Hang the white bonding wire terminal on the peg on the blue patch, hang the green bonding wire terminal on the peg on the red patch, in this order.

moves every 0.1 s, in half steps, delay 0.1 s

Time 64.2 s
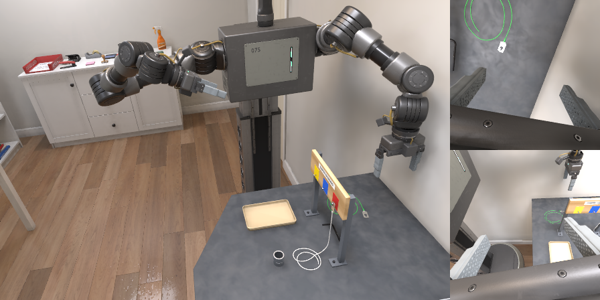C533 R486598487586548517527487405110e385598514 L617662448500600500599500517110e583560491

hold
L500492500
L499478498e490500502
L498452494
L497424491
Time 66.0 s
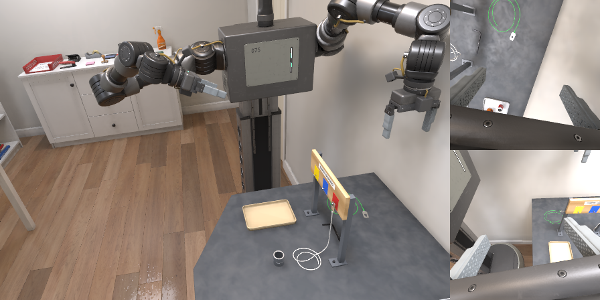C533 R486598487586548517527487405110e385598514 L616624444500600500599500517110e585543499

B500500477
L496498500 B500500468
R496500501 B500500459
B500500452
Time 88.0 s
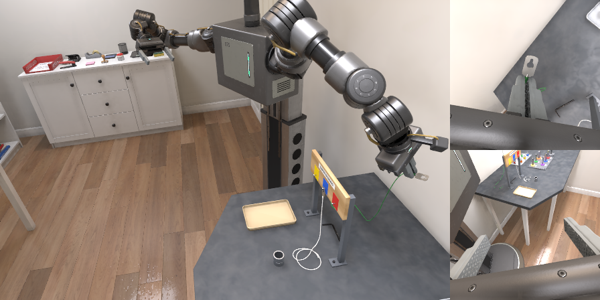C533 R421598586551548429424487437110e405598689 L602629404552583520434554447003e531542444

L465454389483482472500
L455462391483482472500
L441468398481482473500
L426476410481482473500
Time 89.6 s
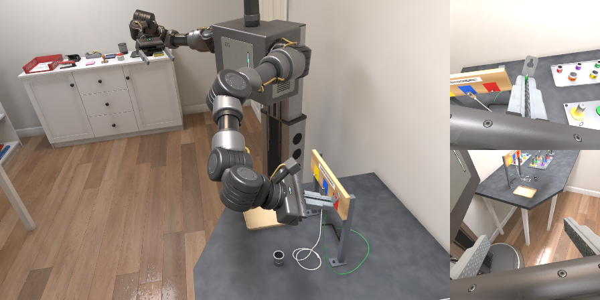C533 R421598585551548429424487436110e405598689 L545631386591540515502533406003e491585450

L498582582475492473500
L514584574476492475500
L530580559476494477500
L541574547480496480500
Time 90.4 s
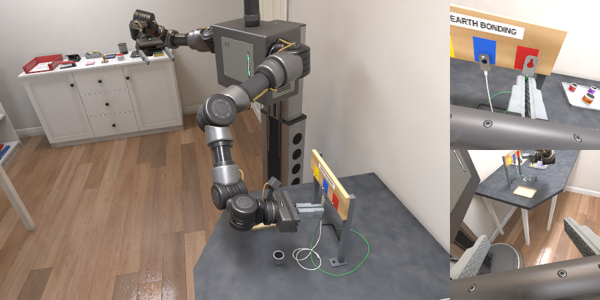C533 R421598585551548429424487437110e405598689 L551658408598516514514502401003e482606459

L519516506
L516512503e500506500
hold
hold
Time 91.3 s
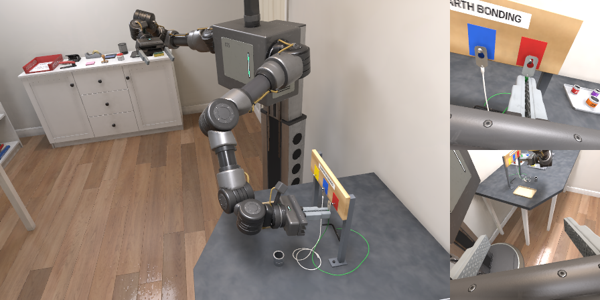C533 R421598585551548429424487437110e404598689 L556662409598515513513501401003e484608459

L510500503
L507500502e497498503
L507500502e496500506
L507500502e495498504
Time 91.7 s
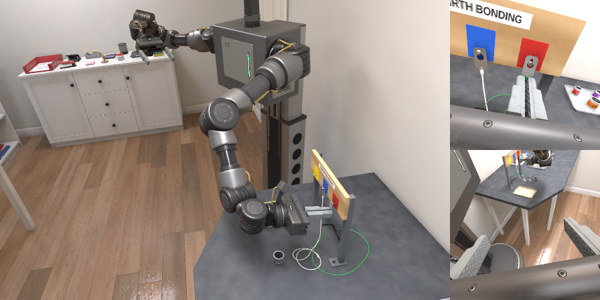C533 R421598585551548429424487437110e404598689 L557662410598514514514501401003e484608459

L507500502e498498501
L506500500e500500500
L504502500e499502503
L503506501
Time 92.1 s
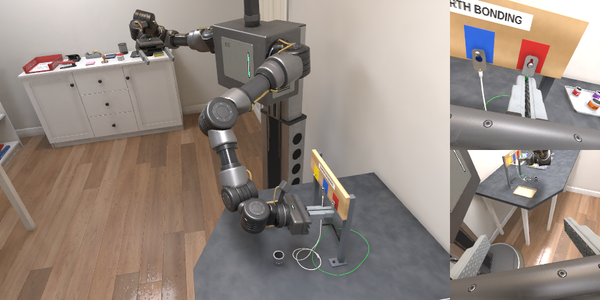C533 R421598585551548429424487437110e405598689 L558662410598515513514500401003e483608459

L501506502
L500506500
L500506500
L502506499
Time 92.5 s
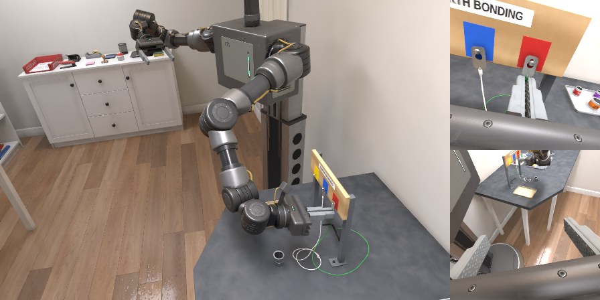C533 R421598585551548429424487437110e405598689 L559663410598514513513501401003e483609459

L502504499
hold
hold
L500500500500500500529
hold
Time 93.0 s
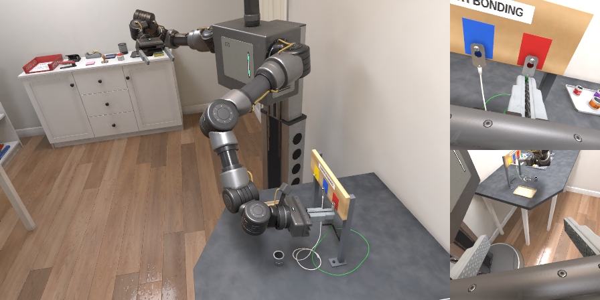C533 R421598585551548429424487437110e405598689 L559664410598514513514501401003e483609459

hold
hold
L498500501
L491496499
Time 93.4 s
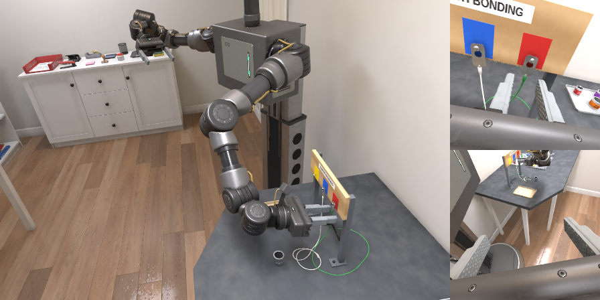C533 R421598585551548429424487437110e405598689 L559664410598514514514501401032e483609459

L482492498500500500514
L464486494
L443484491500500500540
L423484488500500500534
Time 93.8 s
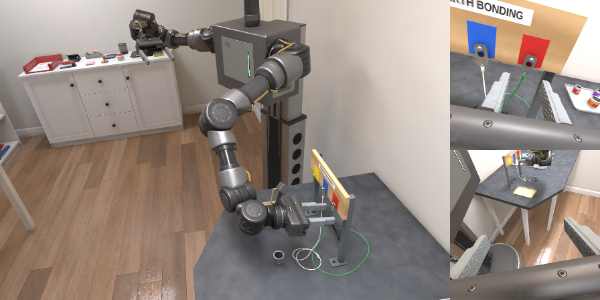C533 R421598585551548429424487437110e405598689 L555663410598514514514501401046e482609460

L410486487500500500540
L412488488500500500527
L424490490500500500520
L444492493
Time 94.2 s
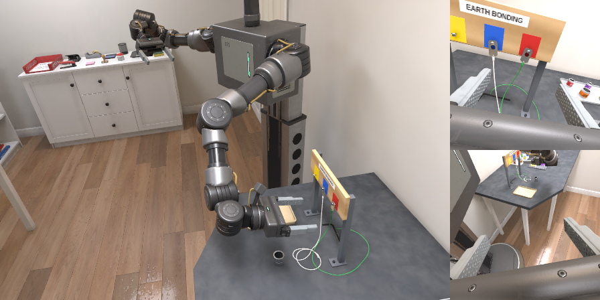C533 R421598586551548429424487437110e405598689 L540660407598515513513500401102e480611464

L464494494
L484498497
hold
hold
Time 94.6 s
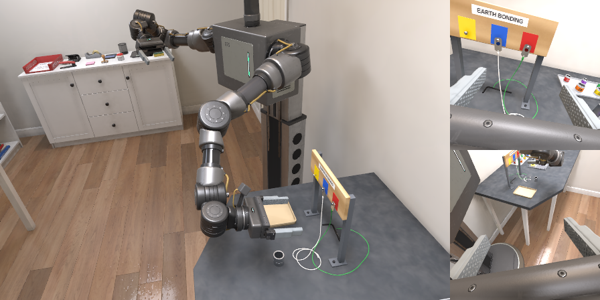C533 R421598585551548429424487437110e405598689 L531659406598515513513501401109e479613465

hold
hold
hold
hold
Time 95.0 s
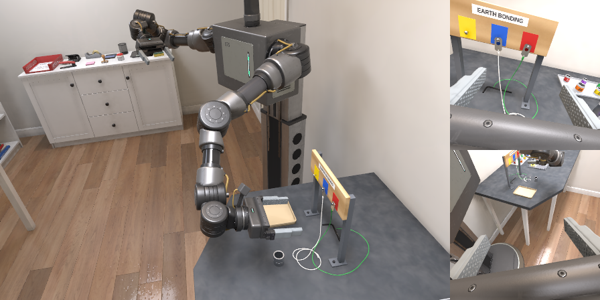C533 R421598585551548429424487437110e405598689 L531659406598515513513501401109e479613465

hold
hold
hold
hold
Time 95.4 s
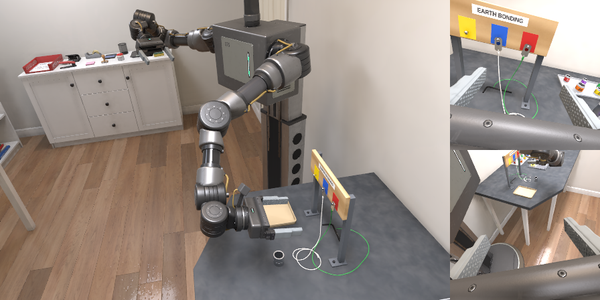C533 R421598585551548429424487437110e405598689 L531659406598515513513501401109e479613465

done
